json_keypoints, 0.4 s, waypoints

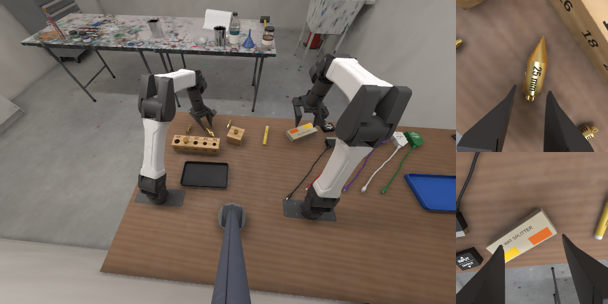R 395 -296 922, 3 -1 -100, -7 100 -1, 75. L 426 160 828, -19 -16 -97, -63 78 -1, 40. Camera -91 6 1431, 53 5 -85, 9 -100 0
{"right": {"points": [392.0, -294.6, 1041.6, 398.7, -343.5, 922.3, 392.2, -248.7, 921.0]}, "left": {"points": [448.6, 180.0, 944.5, 407.1, 183.6, 828.0, 444.6, 136.8, 828.6]}}

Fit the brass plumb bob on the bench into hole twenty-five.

{"right": {"points": [392.0, -294.5, 1041.6, 398.7, -343.4, 922.3, 392.2, -248.6, 921.0]}, "left": {"points": [450.9, 181.8, 934.6, 409.4, 185.4, 818.2, 446.9, 138.7, 818.8]}}
